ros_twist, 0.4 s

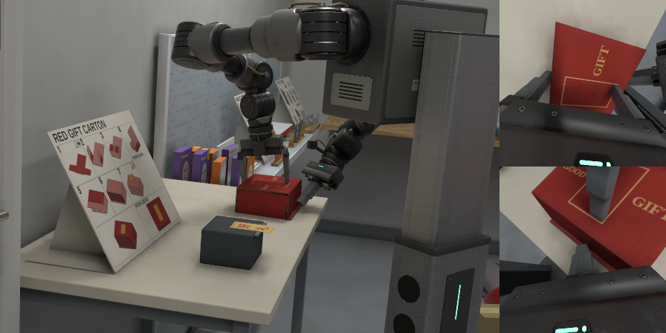R 344 -1 27, 3 70 -71, 100 -4 0, 0. L 427 67 74, -12 -13 -98, -78 -60 17, 110. Base. Camera -1063 1398 506, 75 -64 -20, -64 -77 7

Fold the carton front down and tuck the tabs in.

right_twist: {linear: {x: -0.004, y: -0.003, z: -0.007}, angular: {x: 0.00, y: 0.00, z: 0.00}}
right_gripper: {position: 0.000}
left_twist: {linear: {x: 0.000, y: 0.000, z: 0.000}, angular: {x: 0.00, y: 0.00, z: 0.00}}
left_gripper: {position: 0.110}
cmd_vel: {linear: {x: 0.000, y: 0.000}, angular: {z: 0.000}}
